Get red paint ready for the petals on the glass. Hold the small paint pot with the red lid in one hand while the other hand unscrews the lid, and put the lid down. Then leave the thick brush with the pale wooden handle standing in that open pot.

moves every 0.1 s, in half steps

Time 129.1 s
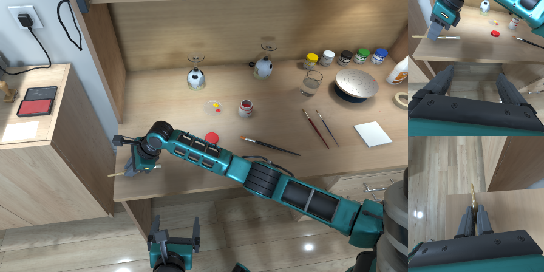C554 R444686349445583493477493597012e542652326 L486676307503550587600500496094e468671191

hold
hold
hold
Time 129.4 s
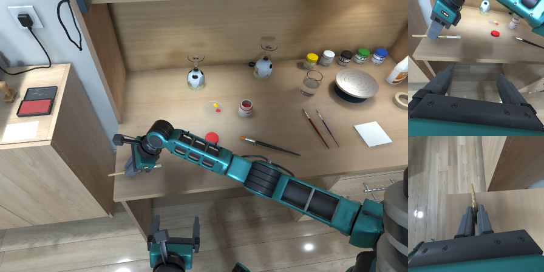C554 R444686349445583493477493597012e542652326 L486676307503550587600500496094e468671191

R507496508506500502500
R516494521514500505500
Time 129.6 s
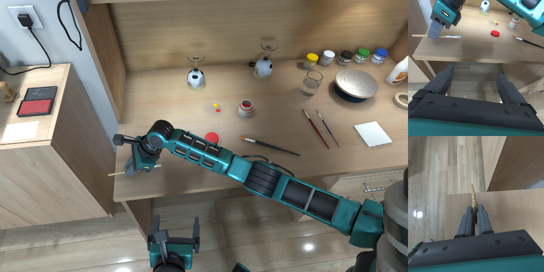C554 R444686349444583495477491597012e543653327 L486676307503550587600500496094e468671191

R529490542529500510500
R543484561543498515500
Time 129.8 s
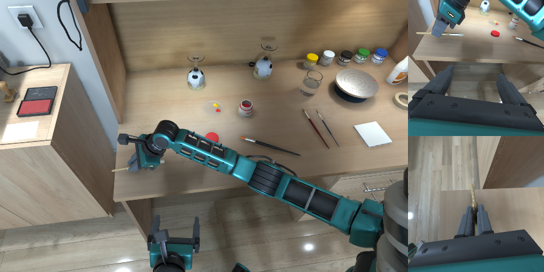C554 R447684354441581503478480595012e547658330 L486676307503550587600500496094e468671191

R556476578556494520500e586554554
R567470587564490521500e602548557
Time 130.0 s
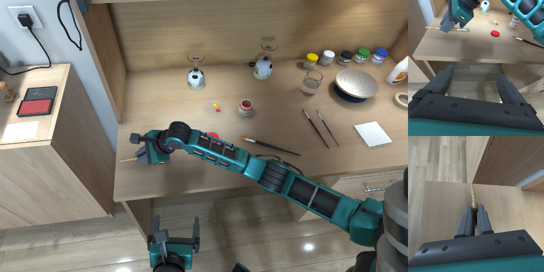C554 R453682363435574519478459589012e557664336 L486676307503550587600500496094e468671191

R573466589564486523500e610540552
R573464589560482524500e615530544
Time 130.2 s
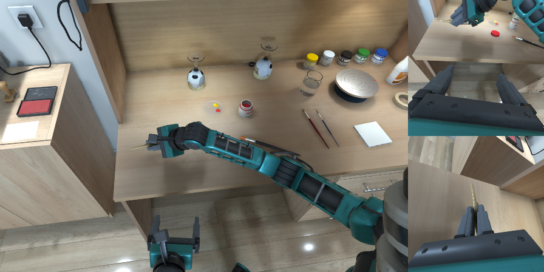C554 R461678372428562532479437574012e569669342 L486676307503550587600500496094e468671191

R577462587552480524500e615514540
R578464581542478525500e615500534
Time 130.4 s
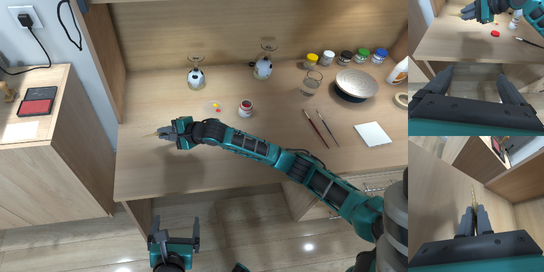C554 R470674382420548537480421558012e582671346 L486676307503550587600500496094e468671191

R577466573532476524500
R573468565522478522500
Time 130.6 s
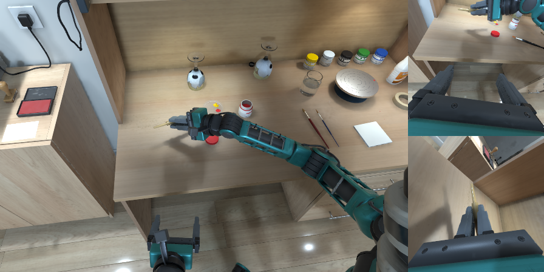C554 R479671390413535535483413546012e594670349 L486676307503550587600500496094e468671191

R568470555509482519500
R562474548499484518500e559476512
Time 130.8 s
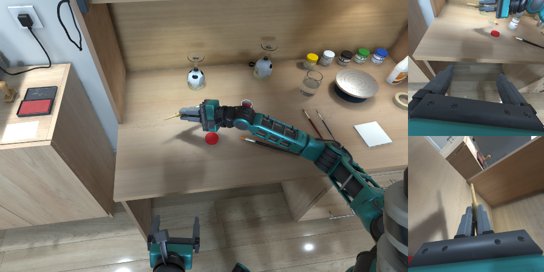C554 R486667397409527530486410541012e603666352 L486676307503550587600500496094e468671191

R561476544489486521500e540500499
R565476541480488524500e529516490
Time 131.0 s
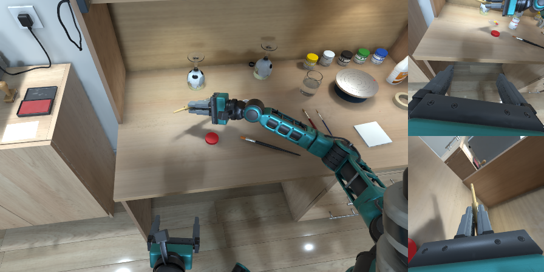C554 R493665402405521524491410543012e608665352 L486676307503550587600500496094e468671191

R575472543466490529500
R585468544450492534500
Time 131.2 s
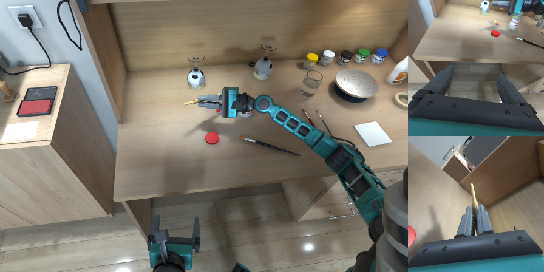C554 R502662407403514519498416554012e611668350 L486676307503550587600500496094e468671191

R594464545435494541500
R598462545425500544500
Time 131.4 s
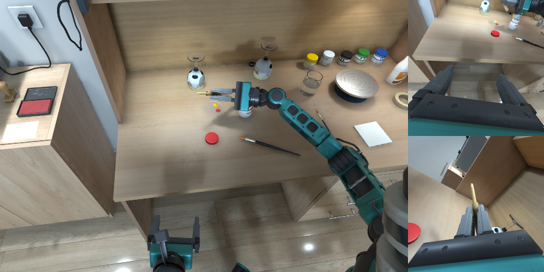C554 R512658412401503514508432573012e614670349 L486676307503550587600500496094e468671191

R593466541417506542500
R585470538419508540500
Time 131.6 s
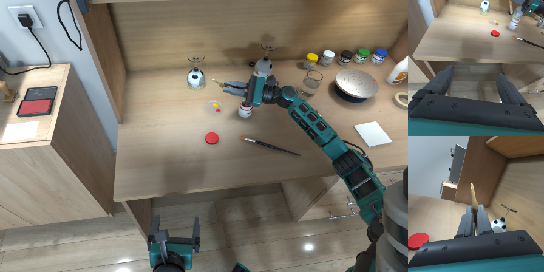C554 R523654417402492517519459589012e618671347 L486676307503550587600500496094e468671191

R568476529432508533500
R548484521451508522500e527506488
